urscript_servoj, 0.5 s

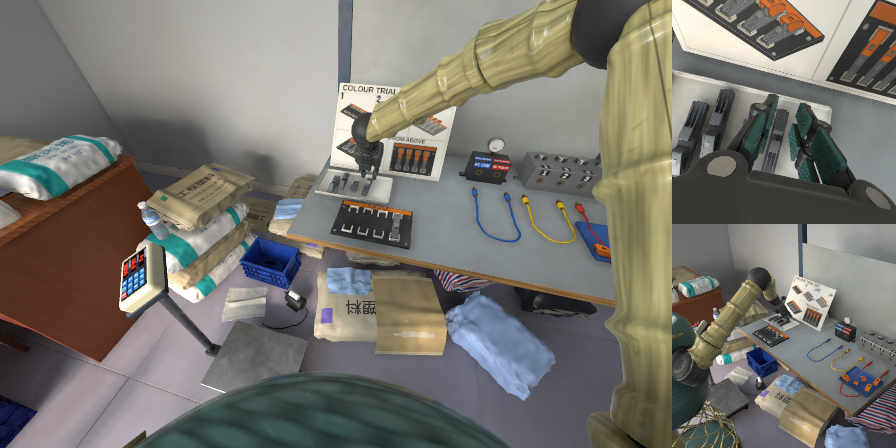R joints 127 0 37 88 101 40 84, 897 77 60, 52 -4 -85, -9 -100 -1, 26. Torso joints 514. Head 13 45. Camera 130 19 546, 69 16 -70, 23 -97 0
servoj([2.2159, 0.0012, 0.6407, 1.5356, 1.7630, 0.6906, 1.4724])
rq_move(195)
set_torso([0.514])
set_head([0.2318, 0.7781])

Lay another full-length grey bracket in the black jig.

servoj([2.2022, -0.0080, 0.6282, 1.5383, 1.7423, 0.6747, 1.4984])
